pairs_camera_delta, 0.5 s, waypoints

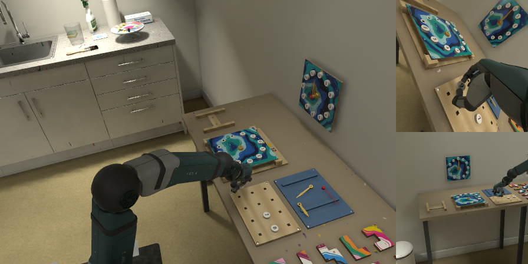R 156 199 1072, 8 79 61, 70 -48 53, 10, tips 18 29 107, 18 63 108, 7 44 68. Base. Camera 872, -9 -79 -61

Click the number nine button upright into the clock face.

position x=+70 y=-68 z=+42 rotation rx=-0.1 ry=-0.1 rz=-0.2 grip=-2 thumb thumb_x=+0 thumb_y=+1 thumb_z=-1 index index_x=+0 index_y=-3 index_z=-1 middle middle_x=+0 middle_y=+0 middle_z=+0 | base forward=+0 left=+0 turn_left=+0.0
